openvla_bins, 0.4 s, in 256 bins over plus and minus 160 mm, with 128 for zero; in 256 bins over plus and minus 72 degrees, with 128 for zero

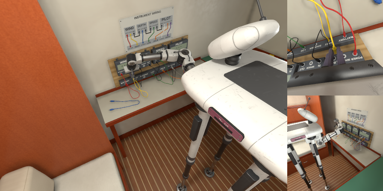R -99 -174 1231, -7 33 94, -93 32 -18, 12. Base. Camera 1705, -11 -72 -68

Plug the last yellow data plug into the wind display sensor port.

109 121 145 128 124 124 0 128 128 128
